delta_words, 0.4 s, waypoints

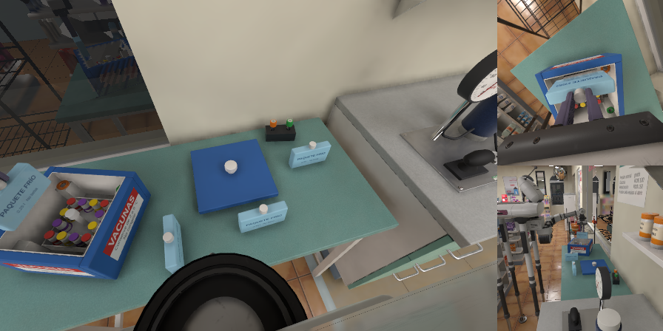R -518 368 245, 1 100 1, 8 -1 100, 21. Base. Head -16 52. Camera 598, 0 79 62, 100 0 0

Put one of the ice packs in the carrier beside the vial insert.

R left 3 down 51 close 12 B500500500
